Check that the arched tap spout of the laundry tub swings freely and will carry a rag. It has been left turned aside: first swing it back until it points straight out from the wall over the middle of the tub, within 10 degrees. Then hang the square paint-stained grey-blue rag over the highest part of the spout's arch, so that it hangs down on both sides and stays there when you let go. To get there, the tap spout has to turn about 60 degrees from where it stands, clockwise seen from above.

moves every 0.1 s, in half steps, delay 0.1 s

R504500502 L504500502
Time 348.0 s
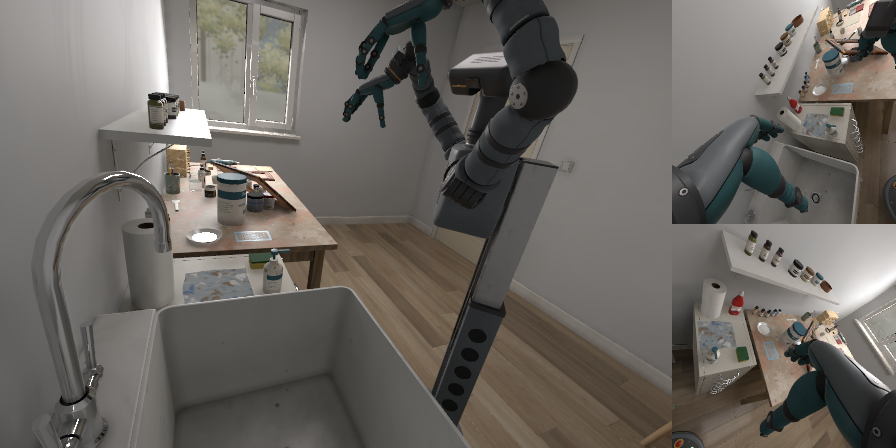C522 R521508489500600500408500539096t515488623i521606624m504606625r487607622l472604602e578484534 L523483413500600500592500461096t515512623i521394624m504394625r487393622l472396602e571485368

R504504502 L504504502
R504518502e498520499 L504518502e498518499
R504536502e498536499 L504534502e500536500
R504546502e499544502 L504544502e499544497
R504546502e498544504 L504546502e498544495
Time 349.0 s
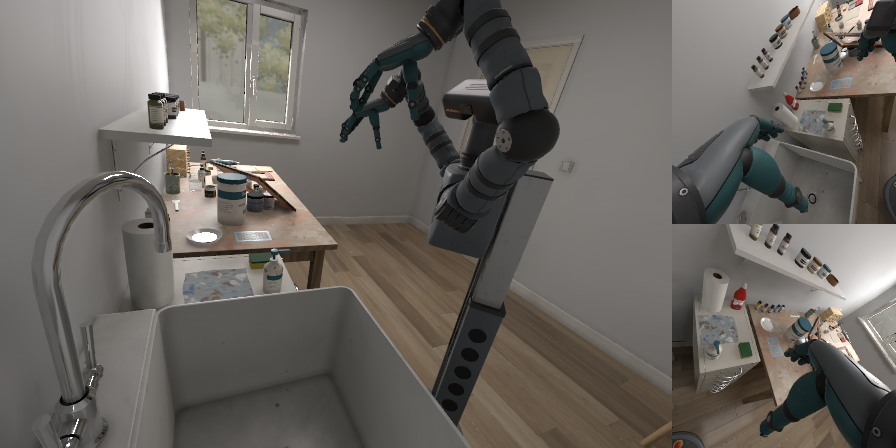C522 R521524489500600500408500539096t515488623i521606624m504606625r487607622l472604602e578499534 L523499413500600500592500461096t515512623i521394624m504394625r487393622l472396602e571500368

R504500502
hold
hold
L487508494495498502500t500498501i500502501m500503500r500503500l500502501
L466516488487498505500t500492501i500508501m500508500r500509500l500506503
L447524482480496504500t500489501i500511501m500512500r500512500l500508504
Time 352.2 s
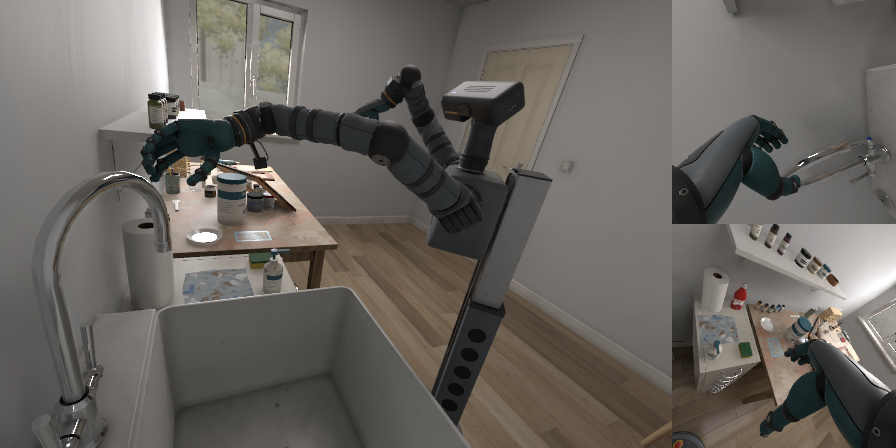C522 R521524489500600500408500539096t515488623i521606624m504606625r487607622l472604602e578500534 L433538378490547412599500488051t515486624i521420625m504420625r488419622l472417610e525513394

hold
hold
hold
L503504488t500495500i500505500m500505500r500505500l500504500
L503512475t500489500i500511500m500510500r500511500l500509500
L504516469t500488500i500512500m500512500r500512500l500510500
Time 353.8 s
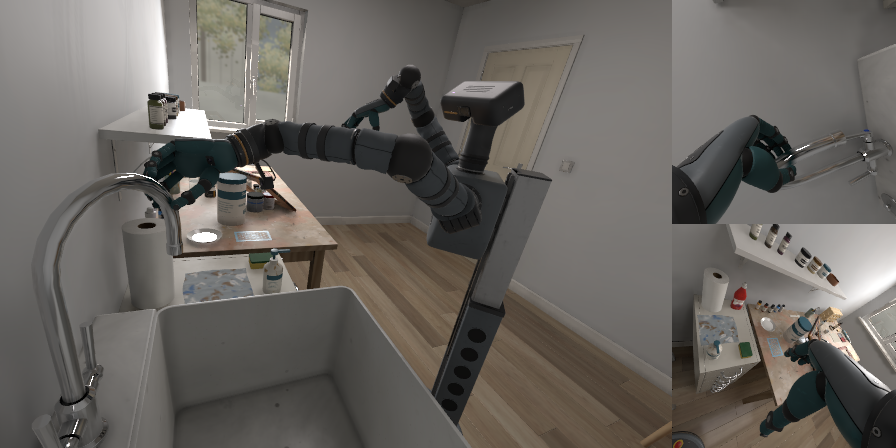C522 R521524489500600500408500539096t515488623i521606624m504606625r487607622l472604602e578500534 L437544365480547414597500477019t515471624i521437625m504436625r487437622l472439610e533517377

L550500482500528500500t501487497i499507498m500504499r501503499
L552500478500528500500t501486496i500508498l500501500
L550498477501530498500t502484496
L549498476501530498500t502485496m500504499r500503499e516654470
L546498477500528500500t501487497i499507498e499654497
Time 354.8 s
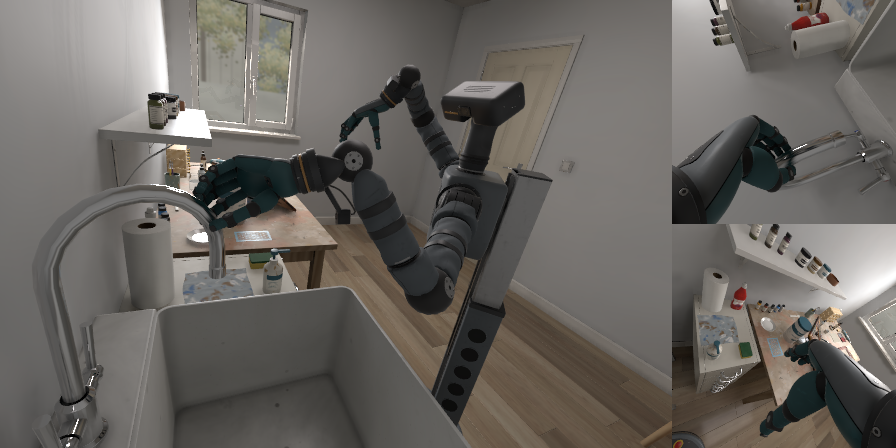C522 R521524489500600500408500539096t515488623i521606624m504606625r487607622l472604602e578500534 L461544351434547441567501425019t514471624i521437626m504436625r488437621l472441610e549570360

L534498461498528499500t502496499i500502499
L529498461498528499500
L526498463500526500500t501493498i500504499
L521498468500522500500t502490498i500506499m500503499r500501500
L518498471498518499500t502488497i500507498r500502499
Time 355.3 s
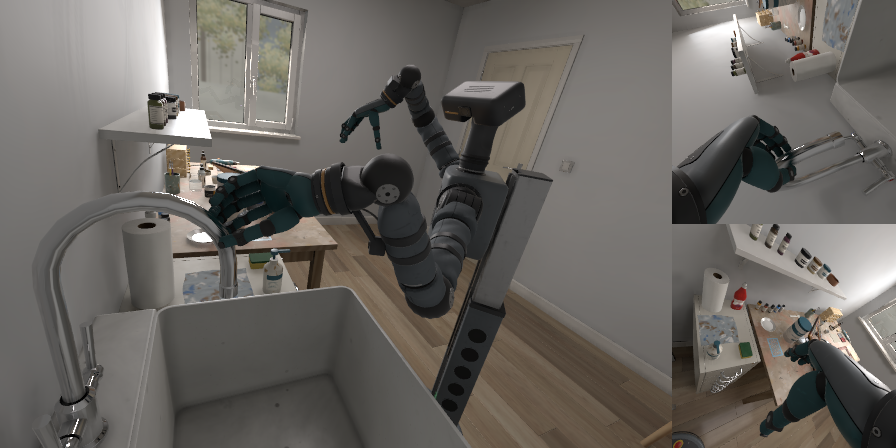C522 R521524489500600500408500539096t515488623i521606624m504606625r487607622l472604602e578500534 L467544341421547460546500411019t515471624i521437625m504436625r487437622l472441610e549569360

L513498482498512499500m500504499
L507498494500504500500t501490497
Lt501492498i500506499r500501500
Lt501493498i499505499m501503499r500500501
hold
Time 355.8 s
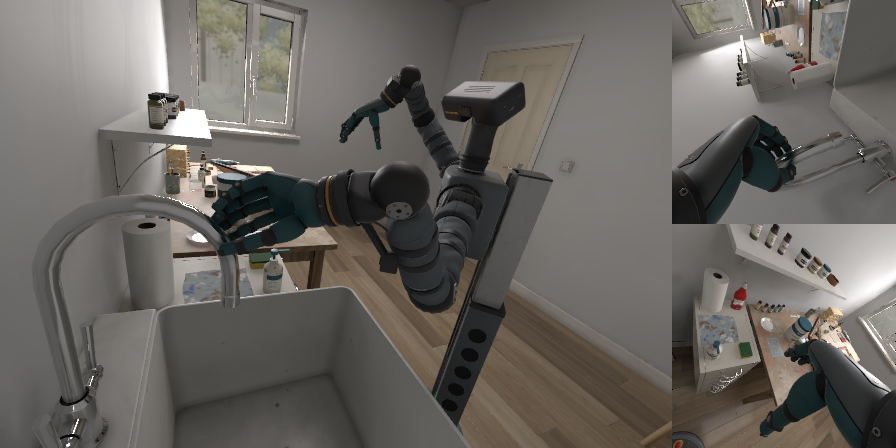C522 R521524489500600500408500539096t515488623i521606624m504606625r487607622l472604602e578500534 L469544337418547467537500407018t515471624i521437626m504436626r487438622l472441610e549565359

Lt500497499i500502499m500501499r500500499
Lt500499500i501500500m499500500r500500499
Lt500501500i501499500m499499500r500499499l500499500
Lt500501500i500498500m500498500r500498500l500498500
Lt500502500i500498500m500497500r500497500l500497500
Lt500503500i500497500m500496500r500496500l500496500
L504498502t500508500i500491500m500492500r500490500l500491500
Ll499486500
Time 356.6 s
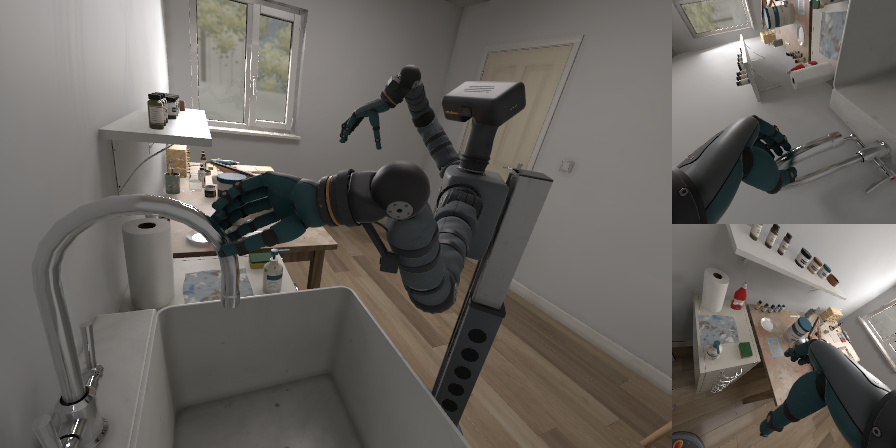C522 R521524489500600500408500539096t515488623i521606624m504606625r487607622l472604602e578500534 L469544337418547467537500407026t515474624i521433626m503432626r487434621l472437610e549566359

Ll501490500
Ll501493499
hold
hold
L515492507
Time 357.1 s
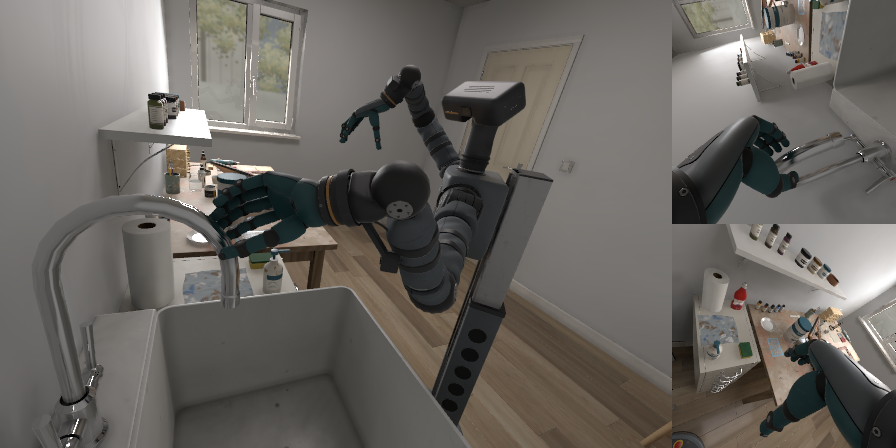C522 R521524489500600500408500539096t515488623i521606624m504606625r487607622l472604602e578500534 L469544337418547467537500407039t515480624i521426626m503426625r487426621l473424609e549566359

L534482513
L549476523
L555474530501500498500
L541492545502498496500
L519522564505496494500
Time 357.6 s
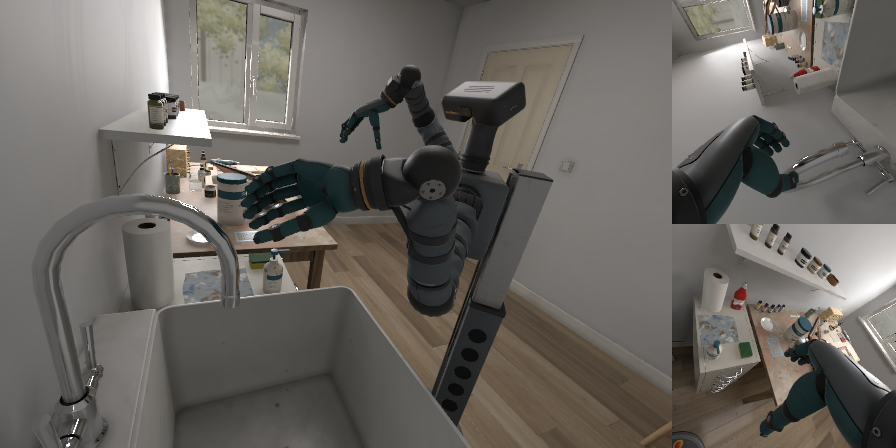C522 R521524489500600500408500539096t515488623i521606624m504606625r487607622l472604602e578500534 L479540343418547467538500407039t515480624i521426626m503426625r487426621l473423609e549568359

L499544574507496490500
L486556577508496488500
L481562579510496489500
L481562579509496491500
L481562579508496488500
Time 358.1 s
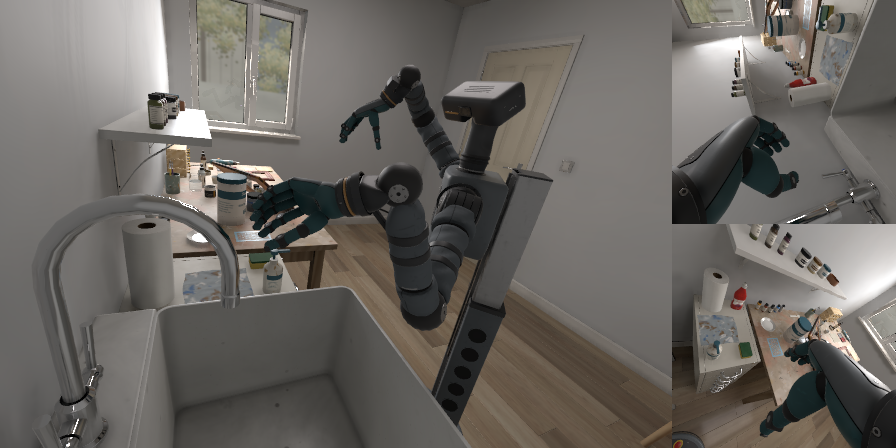C522 R521524489500600500408500539096t515488623i521606624m504606625r487607622l472604602e578500534 L477554364425557467542502409039t515480624i521426626m503426625r487426621l473423609e550580364

L481562579509496486500
L479560578510494487500
L479560578513494486500
L479560578515494483500
L476558579514492480500
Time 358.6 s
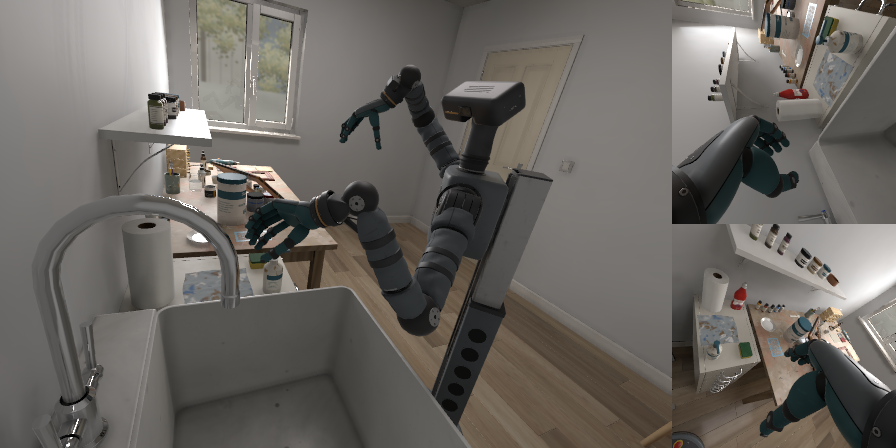C522 R521524489500600500408500539096t515488623i521606624m504606625r487607622l472604602e578500534 L471572386436570469548505412039t515480624i521426626m503426625r487426621l473423609e551587369

L476558579515490478500
L475558579517490477500
L475558577521490474500
L474556574521488474500
L473554573519488473500
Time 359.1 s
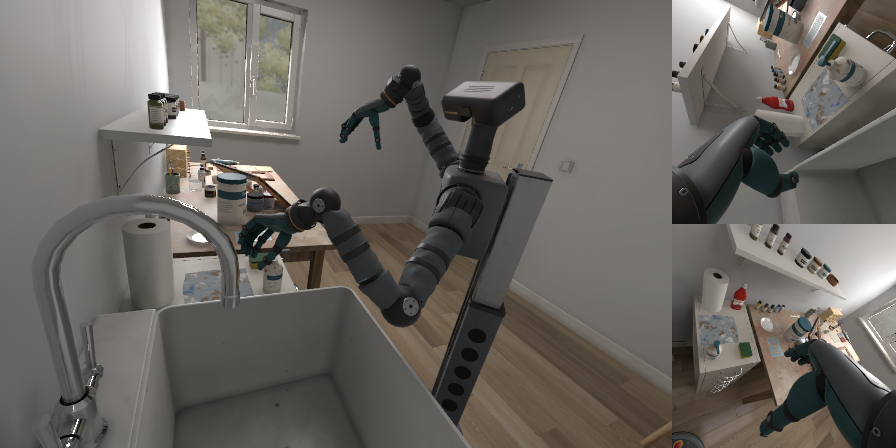C522 R521524489500600500408500539096t515488623i521606624m504606625r487607622l472604602e578500534 L463591410460589477559506419039t515480624i521426626m503426625r487426621l473423609e542588377

L473552571519488473500
L476552570522488473500
L476552570522488473500
L474554570518488475500
L472558571517488477500
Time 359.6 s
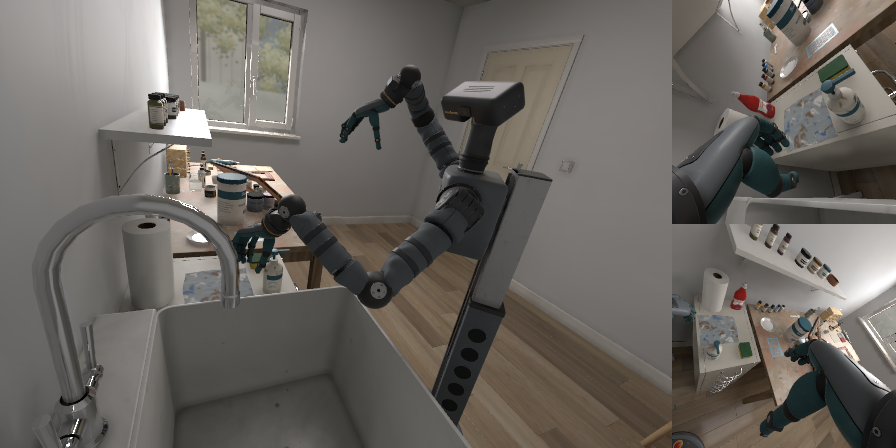C522 R521524489500600500408500539096t515488623i521606624m504606625r487607622l472604602e578500533 L456607430487599491569503428039t515480624i521426626m503426625r487426621l473423609e531590393

L472560566514492480500
L472560560510494487500
L479550545507496494500
L486534531503498497500
L492518516
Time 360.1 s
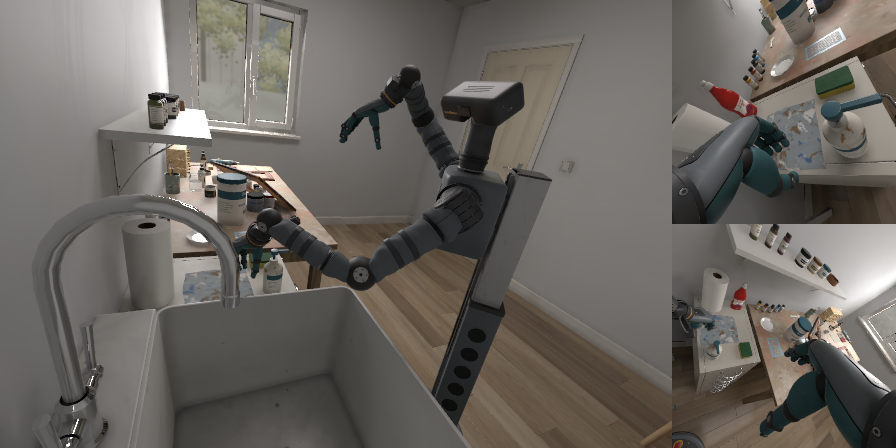C522 R521524489500600500408500539096t515488623i521606624m504606625r487607622l472604602e578500533 L450622445500600500573499432039t515480624i521426626m503426625r487426621l473423609e526589407

L498506508
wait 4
L503498499
hold
L503498499
hold
L502498501
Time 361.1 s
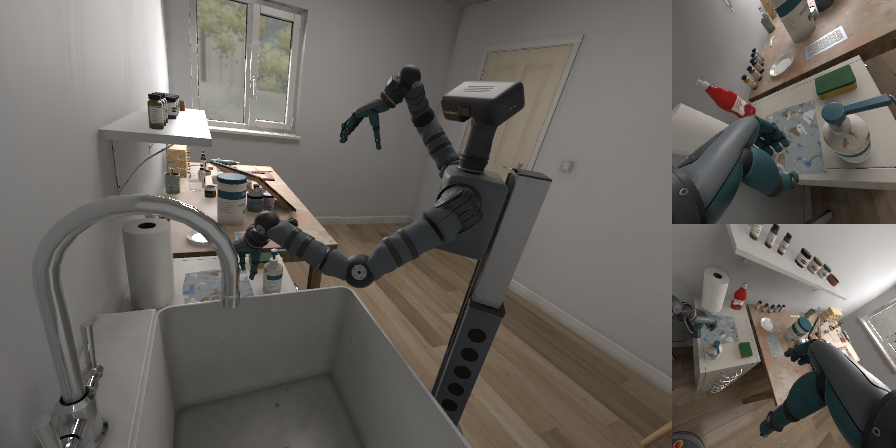C522 R521524489500600500408500539096t515488623i521606624m504606625r487607622l472604602e578500533 L449623445500600500573500432039t515480624i521426626m503426625r487426621l473423609e526589407

hold
L503502503
L499516506
L497534512
L493552519
L493560521
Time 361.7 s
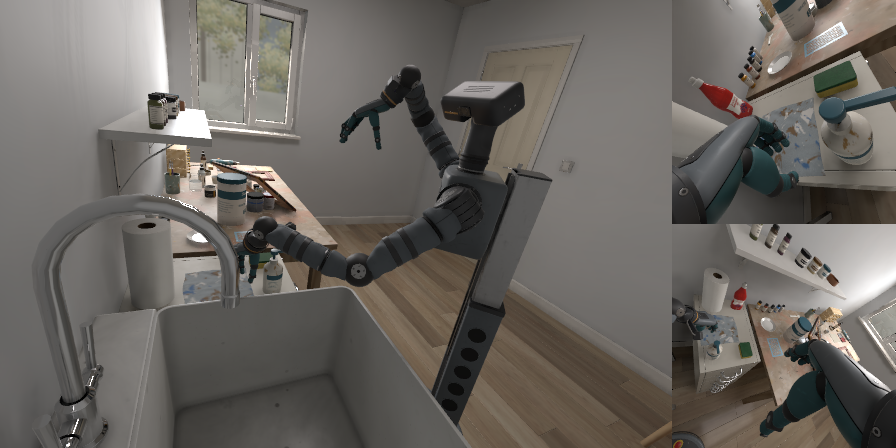C522 R521524489500600500408500539096t515488623i521606624m504606625r487607622l472604602e578500533 L447631448500600500573500432039t515480624i521426626m503426625r487426621l473423609e526590410

L494556517
L497550512
L499538506
L502528501
L504524500
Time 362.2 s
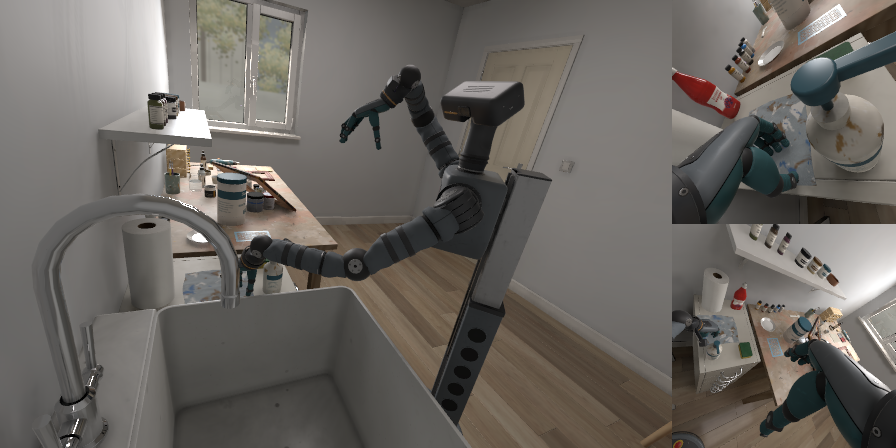C522 R521524489500600500408500539096t515488623i521606624m504606625r487607622l472604602e578500533 L446643450500600500573500432039t515480624i521426626m503426625r487426621l473423609e525589415

L504520500t500496500i500505500m501504500r500503501l500504500
L504512502t500494500i500506500m501505500r500504501l500506500
L506510501i500506500m500505500r500504500l500506500
L507510499t500495500i500507500m500505500r500506500l500506500
Lt501496500i500507500m500505500r500506500l500505500
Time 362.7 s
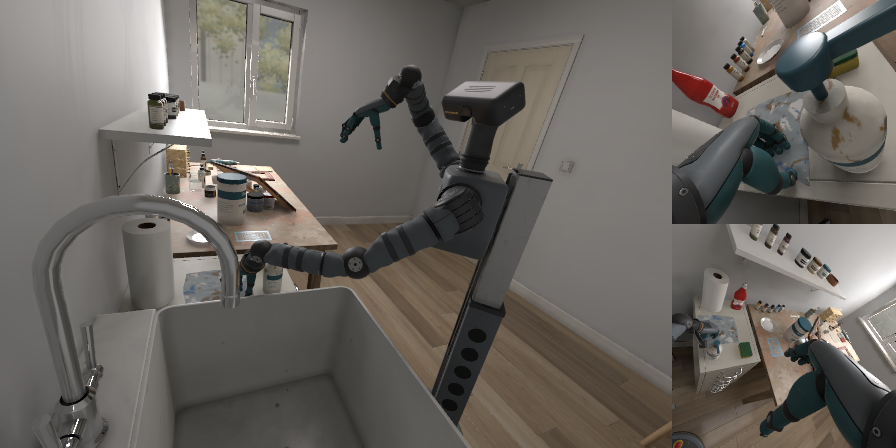C522 R522524489500600500408500539096t515488623i521606624m504606625r487607622l472604602e578500533 L445645451499600500573501432029t514476624i521431626m504431625r487430622l472429609e525589416

Lt501496500i500507500m500505500r500505500l500505500
Lt501495500i500507500m500505500r500506500l500504500
Li500507500m500505500r500506500l500505500
Lt500495500i500507500m500505500r500505500l500504500
Lt500495500i500507499m500505500r500506500l500504500
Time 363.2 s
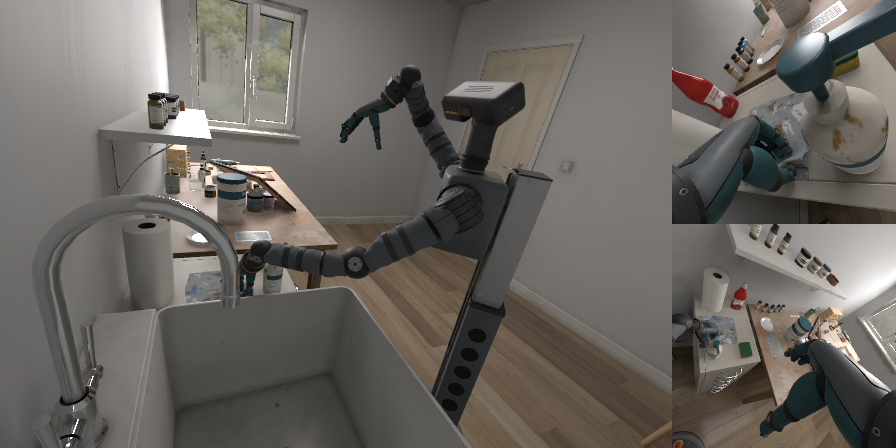C522 R521524489500600500408500539096t515488623i521606624m504606625r487607622l472604602e578500533 L445645451499600500573501432015t515471624i521442626m504439626r487439622l472437609e525589416

Lt500495500i500507499m500506500r500506500l500504500
Lt500495500i500506499m500506500r500506500l500504500
Lt500494500i500505500m500505500r500506500l500504500
Lt500494500i500504499m500505500r500506500l500504500
Lt500493500m500505500r500506500l500504500
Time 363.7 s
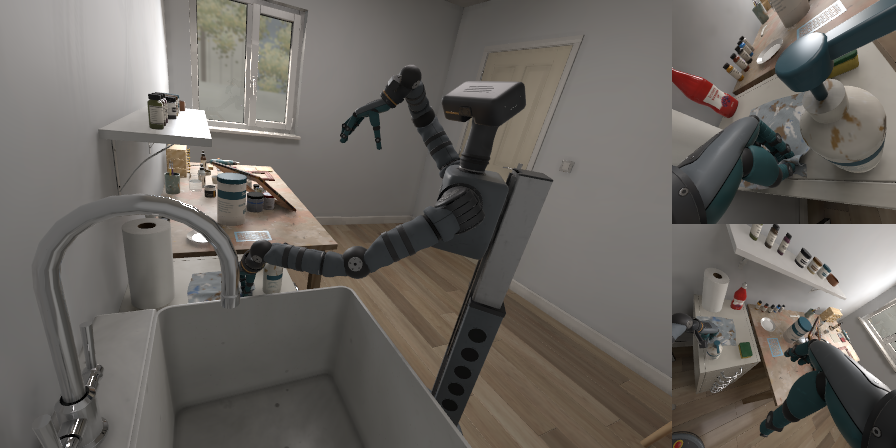C522 R522524489500600500408500539096t515488623i521606624m504606625r487607622l472604602e578500533 L445645451499600500573500432001t515465625i522450626m504448626r487448622l472443609e525589416

Lm500505499l500505500
Lt502483494i499508497m500504498l501506500
Lt504468486i497515493m501508496
Lt506457477i496521489m501510494
Ll500501500
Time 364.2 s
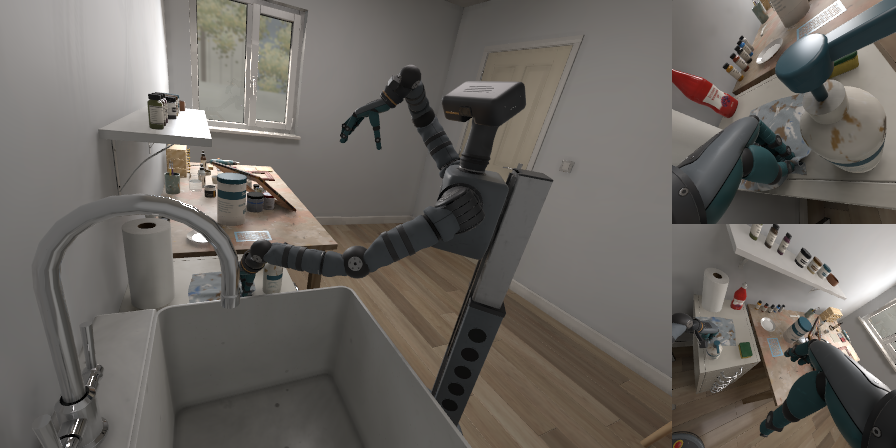C522 R521524489500600500408500539096t515488623i521606624m504606625r487607622l472604602e578500533 L445645451500600500573500432000t514464625i523453625m504452625r487453622l473450609e525589416

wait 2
Lm500510494
L506500496
L507480494
L507450494
L507420494
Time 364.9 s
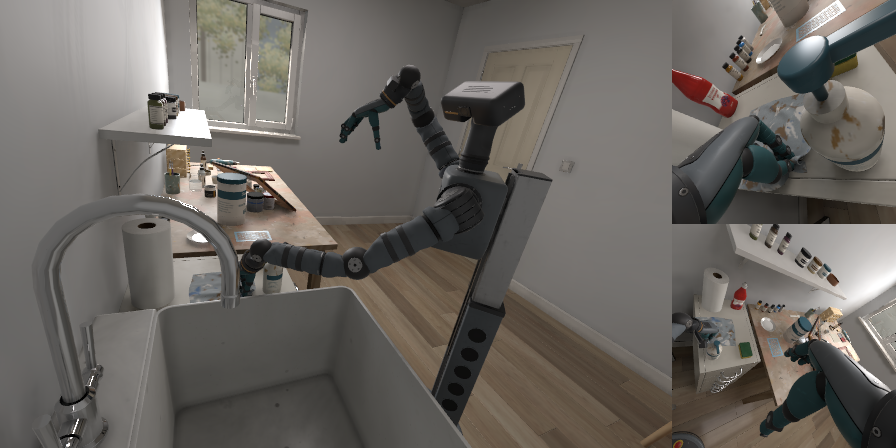C522 R521525489500600500408500539096t515488623i521606624m504606625r487607622l472604602e578500533 L446644450500600499573500432000t514463625i522452625m508451625r487453622l472451609e525589415

L507406494
L506402492500498500500
L507400485501496503500
L509400476503494503500
L513406466502490505500
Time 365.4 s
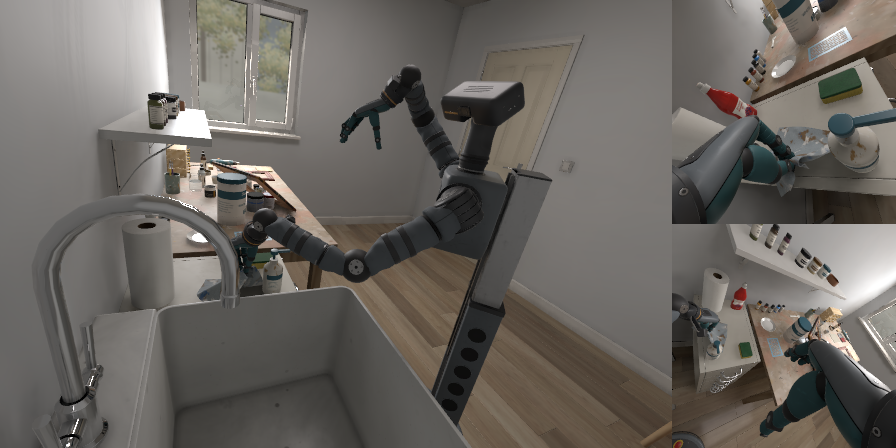C522 R521524489500600500408500539096t515488623i521606624m504606625r487607622l472604602e578499533 L447620448499600500574501433000t514463625i522452625m508451625r487453622l472451609e524587409

L516412457501486507500e499490478
L519418449500482509500
L521422441501480512500
L521424435503478512500
L521428435503478512500
